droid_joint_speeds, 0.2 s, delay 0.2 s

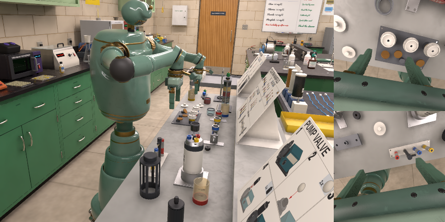R joints 93 64 -83 130 131 -116 104, 360 -258 277, 0 0 -100, 0 -100 0, 110. L joints 53 72 -56 119 111 -110 80, 379 353 178, -1 1 -100, 1 -100 -1, 74. Torso joints 384. Base. Camera 602 -1400 645, -22 92 -33, 97 25 3

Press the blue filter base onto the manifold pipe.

[0.00, 0.00, 0.00, 0.00, 0.00, 0.00, 0.00, 0.00, -0.33, -0.10, -0.05, -0.21, -0.49, 0.42, -0.30, 0.33, 0.000, 0.000, 0.000, 0.00]
